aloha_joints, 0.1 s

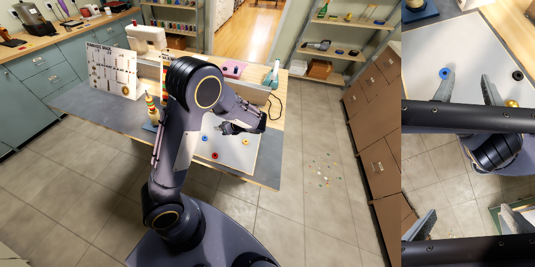R joints -32 -30 -3 104 -21 115 22, 179 -280 350, 0 0 -100, 0 100 0, 110. L joints -30 37 -14 105 -63 68 -50, 480 239 115, 20 68 -71, 96 -29 0, 44. Torso joints 505. Camera 33 43 653, 51 36 -78, 57 -82 0
[-0.519, 0.638, -0.236, 1.824, -1.099, 1.195, -0.881, 0.40, -0.567, -0.523, -0.052, 1.807, -0.364, 2.013, 0.392, 1.00, 0.505]

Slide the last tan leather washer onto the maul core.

[-0.566, 0.761, -0.190, 1.730, -1.076, 1.214, -0.862, 0.40, -0.567, -0.523, -0.052, 1.807, -0.364, 2.014, 0.392, 1.00, 0.505]
